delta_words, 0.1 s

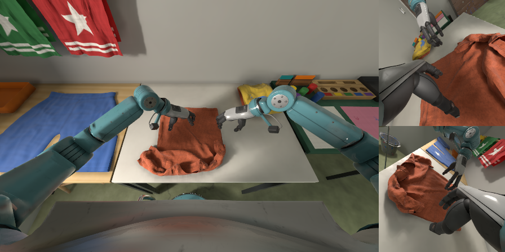R 170 470 293, -2 100 1, -96 -2 28, 52, tips 15 13 125, 21 80 125, 4 80 125. L -37 497 321, 0 100 -1, -95 0 -31, 94, tips 15 8 124, 21 -100 126, 4 -101 126. Base. Head 0 57. Camera 1345, 0 84 54, 100 0 0

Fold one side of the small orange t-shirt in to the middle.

R left 2 down 2 away 7 ccw 5 open 1t500500500i500500500m500500500 L right 15 down 11 away 9 cw 3 close 1t500500500i500498500m500500500 B500500500 E499500
